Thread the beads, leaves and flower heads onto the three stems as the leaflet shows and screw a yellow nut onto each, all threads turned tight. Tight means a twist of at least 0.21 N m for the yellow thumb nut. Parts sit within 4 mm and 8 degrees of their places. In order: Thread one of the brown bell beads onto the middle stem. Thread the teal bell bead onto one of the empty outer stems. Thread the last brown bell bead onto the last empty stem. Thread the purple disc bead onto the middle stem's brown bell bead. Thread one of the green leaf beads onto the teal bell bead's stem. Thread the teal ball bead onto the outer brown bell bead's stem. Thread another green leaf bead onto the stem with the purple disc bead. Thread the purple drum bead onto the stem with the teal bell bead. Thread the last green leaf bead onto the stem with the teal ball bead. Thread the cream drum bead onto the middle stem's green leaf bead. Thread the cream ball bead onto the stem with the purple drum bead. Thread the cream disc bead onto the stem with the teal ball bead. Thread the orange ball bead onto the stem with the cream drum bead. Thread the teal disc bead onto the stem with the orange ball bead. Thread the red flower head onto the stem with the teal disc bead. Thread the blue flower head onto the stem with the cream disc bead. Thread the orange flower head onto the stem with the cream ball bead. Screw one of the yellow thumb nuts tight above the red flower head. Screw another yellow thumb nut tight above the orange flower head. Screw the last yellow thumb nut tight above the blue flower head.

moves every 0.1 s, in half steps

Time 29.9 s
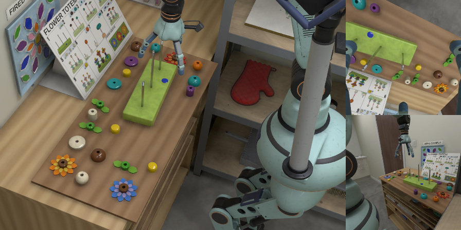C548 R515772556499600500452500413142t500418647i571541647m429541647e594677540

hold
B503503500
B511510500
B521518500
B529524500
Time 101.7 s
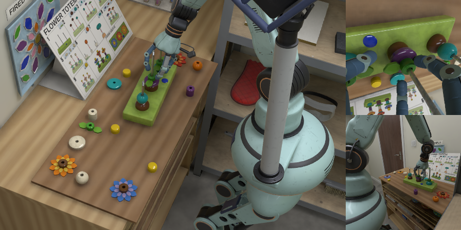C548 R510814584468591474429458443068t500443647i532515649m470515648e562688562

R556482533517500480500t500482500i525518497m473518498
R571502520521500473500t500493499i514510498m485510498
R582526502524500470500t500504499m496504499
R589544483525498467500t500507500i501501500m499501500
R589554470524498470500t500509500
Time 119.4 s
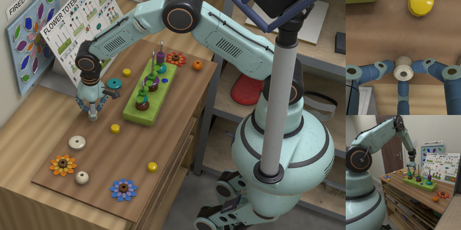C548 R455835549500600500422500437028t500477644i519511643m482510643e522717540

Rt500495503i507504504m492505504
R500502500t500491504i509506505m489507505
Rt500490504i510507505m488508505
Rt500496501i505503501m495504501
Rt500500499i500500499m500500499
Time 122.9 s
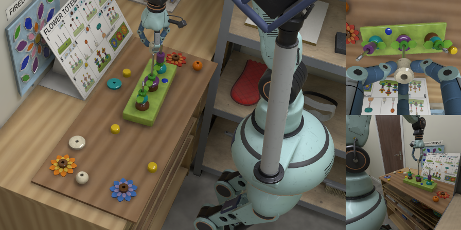C548 R505784580500600500422500437025t500481646i518510646m482510646e571678542

R500550500
R500568500
R500582500
R502588499
R502584499
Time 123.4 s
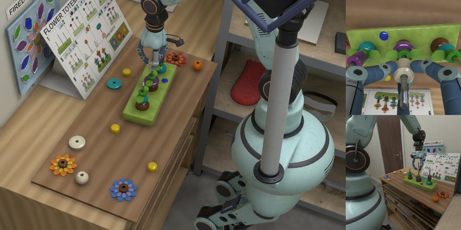C548 R506804580500600500422500437025t500481646i518510646m482510646e562683547

R502558499
R500528500
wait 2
R500500500
hold
Rt500506498i492495497m509496497
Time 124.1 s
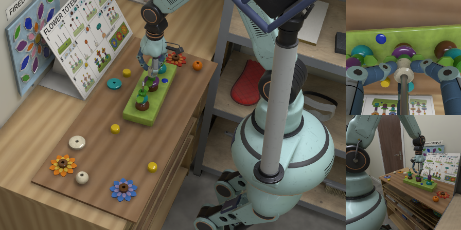C548 R505810580500600500422500437025t500481646i518510646m482510646e558686550

Rt500502499i497498499m503499499
R500498500t500499500i501501500m499500500
R500496500t500497500i502502500m497501500
R500494500t500495500i504502500m496502500
R500480500t500487500i510506500m490506500
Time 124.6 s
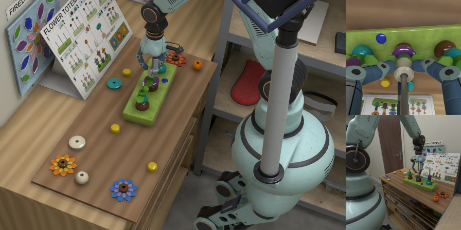C548 R506810580500600500422500437031t500478646i520512646m479512647e558686549

R500462500t500489500i509505500m492505500
R500430500
R499404498i502501500
R496404493
R488420481
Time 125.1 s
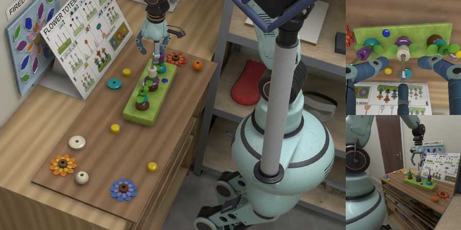C548 R505790580500600500422500437051t500467646i529517647m471516647e568680544

R470450451499498498500t500500501
R454480420499496498500
R445512402500492500500
R440532395500490500500
R442546394498490501500
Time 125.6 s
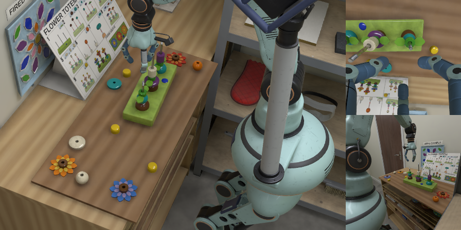C548 R493787558501600501426501433051t500467647i529517647m471516647e565680538

R443554396498490501500
R443558398498490501500
R441558397498490501500
R443558396499490503500
R443558396499488503500
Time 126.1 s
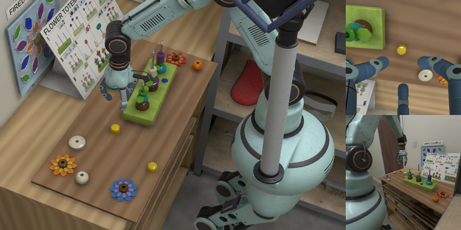C548 R478802530501600501432501426051t500467647i529517647m471516647e548688531

R441558397499488503500
R441558397498490501500
R443558396498490501500
R443558396499490503500
R444556400499490503500
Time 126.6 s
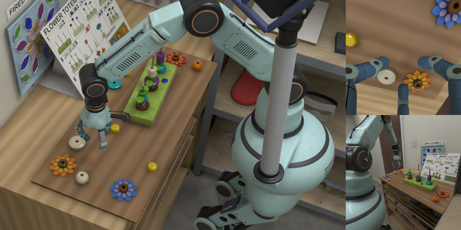C548 R463817501501600501440501420051t500467647i529517647m471516647e531704517

R446554406499492503500
R458544425
R471532446
R483516474
hold
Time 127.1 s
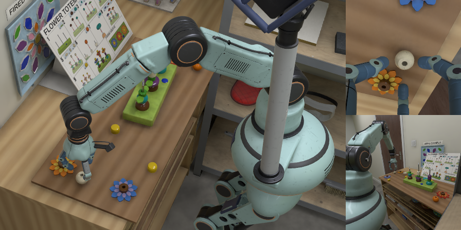C548 R453826483501600501443501418051t500467647i529517647m471516647e523718507

hold
hold
R500518500
R500536500
R500546500
